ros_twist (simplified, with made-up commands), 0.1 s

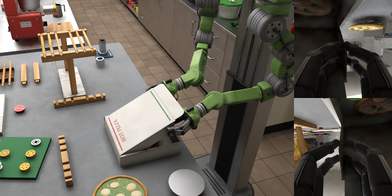R 450 -71 998, 95 -10 -28, 12 99 4, 6, tips 19 -13 147, 18 9 146, -18 8 146, -18 -12 147. L 474 186 1000, 95 9 -28, -9 100 1, 0, tips 18 7 147, 18 -6 146, -18 -6 146, -18 8 146. Base. Camera 978 1030 1826, -35 -75 -56, -91 41 2

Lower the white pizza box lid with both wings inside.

right_twist: {linear: {x: -0.074, y: -0.003, z: 0.022}, angular: {x: -0.13, y: 0.02, z: 0.06}}
right_gripper: {position: 0.026}
right_thumb: {thumb_x: 0.000, thumb_y: -0.034, thumb_z: 0.003}
right_index: {index_x: 0.000, index_y: 0.020, index_z: 0.005}
right_middle: {middle_x: 0.000, middle_y: 0.023, middle_z: 0.005}
right_ring: {ring_x: 0.000, ring_y: -0.012, ring_z: 0.001}
left_twist: {linear: {x: -0.002, y: 0.009, z: 0.005}, angular: {x: 0.10, y: 0.02, z: -0.04}}
left_gripper: {position: 0.000}
left_thumb: {thumb_x: 0.000, thumb_y: 0.000, thumb_z: 0.000}
left_index: {index_x: 0.000, index_y: 0.000, index_z: 0.000}
left_middle: {middle_x: 0.000, middle_y: 0.000, middle_z: 0.000}
left_ring: {ring_x: 0.000, ring_y: 0.000, ring_z: 0.000}
cmd_vel: {linear: {x: 0.000, y: 0.000}, angular: {z: 0.00}}
